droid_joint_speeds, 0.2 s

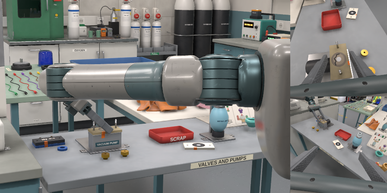R joints 46 28 -19 137 -111 91 15, 535 -60 275, 44 74 -51, 85 -53 -3, 128. L joints 76 67 -85 57 -44 73 -87, 661 550 84, 30 -65 -70, -91 -42 0, 69. Torso joints 654. Base. Camera -1016 413 568, 98 0 -22, 0 -100 2

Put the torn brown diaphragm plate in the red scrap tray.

[0.00, 0.00, 0.00, 0.00, 0.00, 0.00, 0.00, 0.00, 0.01, -0.01, 0.01, -0.02, 0.00, 0.04, -0.01, 0.63, 0.000, 0.000, 0.000, 0.00]
